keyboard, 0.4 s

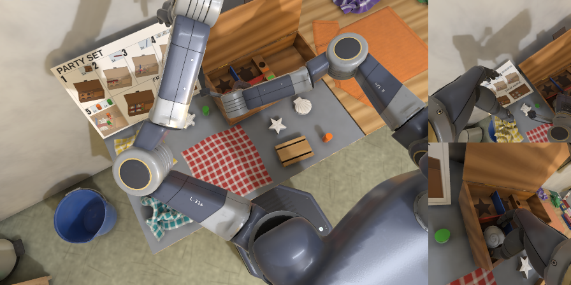R 71 880 453, 0 100 0, 31 0 95, 64, tips 15 6 124, 24 85 125, 7 86 125, -10 42 56, -22 42 51. L -69 528 448, 0 100 0, 47 0 -88, 96, tips 15 12 123, 21 -106 124, 4 -106 125, -13 -107 122, -28 -104 102. Base. Camera 946, -1 95 32, 100 1 0

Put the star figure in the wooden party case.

R> r47 thumb 0 1 0 index 0 1 0 ring 0 -1 6 little 0 -2 4
